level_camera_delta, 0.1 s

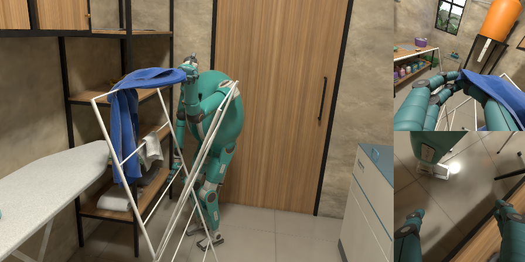R -133 1151 2254, -6 92 -38, -70 -31 -64, 126, tips 0 -75 146, 12 74 147, -12 74 147. L -42 190 1264, -7 15 -99, -96 -27 3, 0, tips 0 4 144, 12 -10 143, -12 0 146. Camera 1522, 1 31 95, 100 -3 0

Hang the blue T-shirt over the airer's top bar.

R500500500t500500500i500500500m500500500 L527534495512494502500t500472481i500514493m500525484
